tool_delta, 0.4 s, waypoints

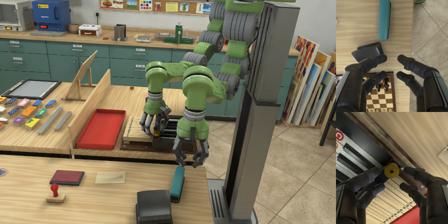R -27 589 1000, 0 100 0, -73 0 -68, 41, tips 19 -27 145, 18 30 146, -18 23 147, -18 -23 147. L 95 505 691, 0 100 0, 99 0 -12, 18, tips 19 17 147, 18 -17 146, -18 -17 146, -18 17 146. Base. Camera 677, 2 45 89, 100 -6 0

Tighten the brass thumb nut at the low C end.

R507514500500500394494t500502501i500496501m500503500r500497500 L500500500t500500500i500499500m500500500r500501500 B500500500
